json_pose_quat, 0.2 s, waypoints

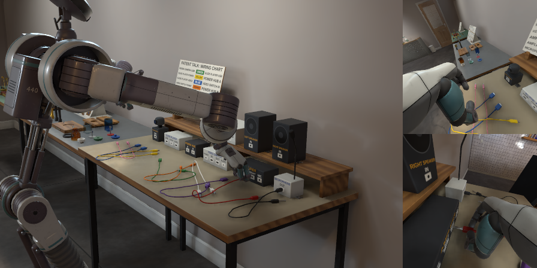R 754 -193 822, 33 -2 -94, -16 -99 -4, 1, tips 24 42 133, 28 70 136, 9 56 79. L 572 511 1036, 25 0 -97, 0 -100 0, 20, tips 24 -30 134, 25 -87 135, 8 -54 93. Base. Camera -589 -1731 1571, 57 78 -26, 81 -59 0
{"right": {"position": [0.754, -0.193, 0.822], "rotation": [0.005, -0.982, 0.084, -0.170], "gripper": 0.001, "thumb": [0.024, 0.042, 0.133], "index": [0.028, 0.070, 0.136], "middle": [0.009, 0.056, 0.079]}, "left": {"position": [0.572, 0.511, 1.036], "rotation": [0.001, 0.992, -0.001, 0.125], "gripper": 0.020, "thumb": [0.024, -0.030, 0.134], "index": [0.025, -0.087, 0.135], "middle": [0.008, -0.054, 0.093]}, "base": [0.000, 0.000, 0.000]}

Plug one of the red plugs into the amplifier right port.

{"right": {"position": [0.758, -0.192, 0.823], "rotation": [0.004, -0.982, 0.081, -0.172], "gripper": 0.000, "thumb": [0.028, 0.068, 0.118], "index": [0.033, 0.045, 0.118]}, "left": {"middle": [0.008, -0.055, 0.093]}}
